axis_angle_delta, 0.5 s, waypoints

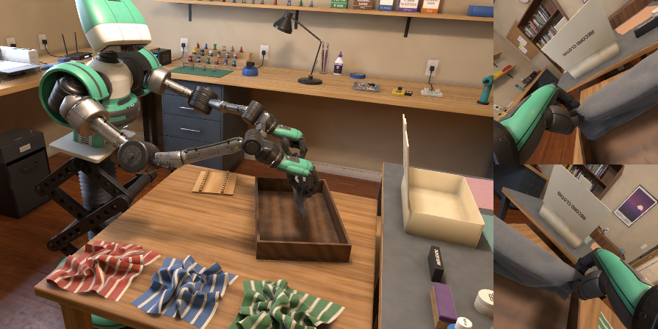R 788 -228 903, 30 6 -95, 94 18 31, 1, tips 17 40 123, 23 56 125, 6 55 124, -10 43 56, -22 42 51. L 743 -5 904, 31 5 -95, -93 -18 -31, 0, tips 17 -40 124, 23 -55 126, 7 -52 125, -10 -43 56, -22 -42 51. Base. Camera 801 -1205 1425, -17 89 -42, 98 21 4

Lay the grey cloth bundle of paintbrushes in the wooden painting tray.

right position: 0.0 0.0 0.2; gripper: 0.0; thumb: 0.1 2.1 -0.9; index: -0.3 -1.3 -0.5; middle: -0.1 -1.0 -0.5; ring: 0.0 -0.1 0.0; little: 0.1 -0.1 0.1
left position: 0.0 0.0 0.2; rotation: 0.12 -0.81 -0.57 0.3; thumb: 0.1 -2.3 -1.0; index: -0.3 1.4 -0.6; middle: -0.2 1.0 -0.5; ring: 0.0 0.0 0.0; little: 0.0 0.0 0.0
base: 0.0 0.0 0.0
